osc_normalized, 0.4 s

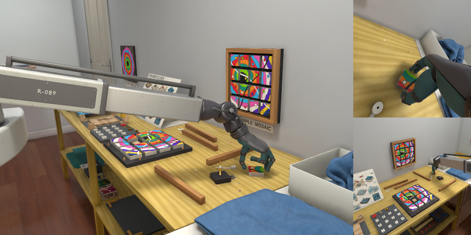R 891 13 827, 0 0 -100, 92 -39 -1, 62, tips 15 8 122, 24 83 123, 7 86 123, -8 32 78, -18 32 70. Base. Camera 408 -886 1289, 21 94 -26, 97 -23 -4

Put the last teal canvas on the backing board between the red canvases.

[0.002, -0.004, -0.042, 0.000, 0.000, 0.000, -0.13, 0.001, 0.026, 0.000, 0.000, 0.000, 0.000, 0.000, -0.038, 0.000, 0.000, 0.000, 0.000, 0.000, 0.000, 0.000, 0.000, 0.000, 0.000]
